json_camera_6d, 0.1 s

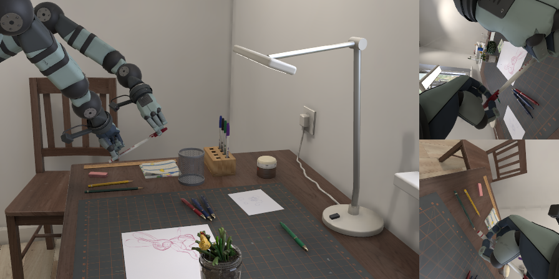R -248 54 1231, 42 87 25, -14 -21 97, 0, tips 15 30 90, 16 44 91, 5 38 53, -9 36 47. L -132 -12 1232, 48 84 25, -23 -15 96, 0, tips 14 -30 90, 16 -46 91, 5 -38 53, -9 -37 47. Camera 563, 1 -95 -31
{"right": {"position": [-0.248, 0.054, 1.231], "rotation": [-0.898, 0.438, -0.032, -0.137, -0.209, 0.968], "gripper": 0.000, "thumb": [0.015, 0.030, 0.090], "index": [0.016, 0.044, 0.091], "middle": [0.005, 0.038, 0.053], "ring": [-0.009, 0.036, 0.047]}, "left": {"position": [-0.132, -0.012, 1.232], "rotation": [-0.846, 0.518, -0.123, -0.231, -0.150, 0.961], "gripper": 0.000, "thumb": [0.014, -0.030, 0.090], "index": [0.016, -0.046, 0.091], "middle": [0.005, -0.038, 0.053], "ring": [-0.009, -0.037, 0.047]}}

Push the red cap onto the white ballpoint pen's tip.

{"right": {"position": [-0.248, 0.054, 1.231], "rotation": [-0.898, 0.438, -0.032, -0.137, -0.209, 0.968], "gripper": 0.000, "thumb": [0.016, 0.042, 0.084], "index": [0.019, 0.031, 0.081], "middle": [0.005, 0.038, 0.053], "ring": [-0.009, 0.037, 0.047]}, "left": {"position": [-0.136, -0.009, 1.232], "rotation": [-0.847, 0.518, -0.122, -0.230, -0.151, 0.961], "gripper": 0.000, "thumb": [0.017, -0.048, 0.079], "index": [0.020, -0.028, 0.078], "middle": [0.005, -0.038, 0.053], "ring": [-0.009, -0.037, 0.047]}}
